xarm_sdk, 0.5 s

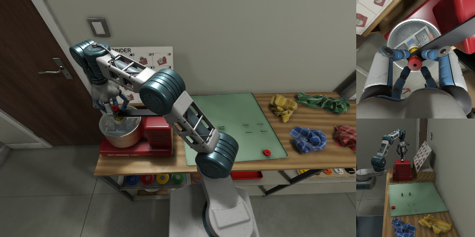R 468 445 269, 0 0 -100, -98 -21 0, 47, tips 0 -33 158, 33 0 157, 0 33 157, -33 0 157. Base. Camera 15 162 776, 62 0 -79, -1 -100 0
arm.set_servo_cartesian([467.7, 445.1, 269.3, -179.9, -0.2, -78.1])
arm.set_gripper_position(249)
arm.move_thumb(0.0, -33.1, 157.6)
arm.move_index(33.1, 0.0, 157.2)
arm.move_middle(0.0, 32.9, 157.4)
arm.move_ring(-32.7, 0.0, 157.4)
base.move(0.0, 0.0, 0.0)

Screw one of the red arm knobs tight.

arm.set_servo_cartesian([468.3, 446.2, 270.2, -180.1, -0.2, -50.6])
arm.set_gripper_position(174)
arm.move_thumb(0.0, -25.8, 156.6)
arm.move_index(26.0, 0.0, 156.2)
arm.move_middle(0.0, 25.1, 156.4)
arm.move_ring(-25.0, 0.0, 156.4)
base.move(0.0, 0.1, 0.0)
